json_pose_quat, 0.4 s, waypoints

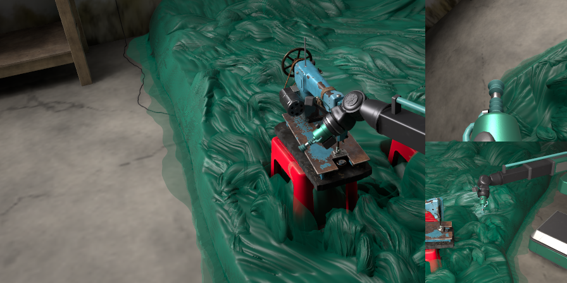R 295 831 688, -50 63 -59, 85 47 -22, 40. Camera -795 314 1616, 65 49 -59, 52 -84 -12
{"arm": {"position": [0.295, 0.831, 0.688], "rotation": [0.431, -0.495, -0.742, -0.140], "gripper": 0.040}}

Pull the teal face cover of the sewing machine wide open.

{"arm": {"position": [0.444, 0.794, 0.653], "rotation": [0.491, -0.483, -0.642, -0.337]}}
